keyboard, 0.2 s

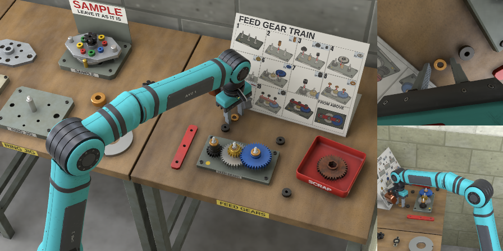R 23 1552 1322, 0 100 0, -77 0 -63, 44. Camera 1565, -6 77 64, 100 8 0

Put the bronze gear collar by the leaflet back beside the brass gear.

> a1 s1 x22
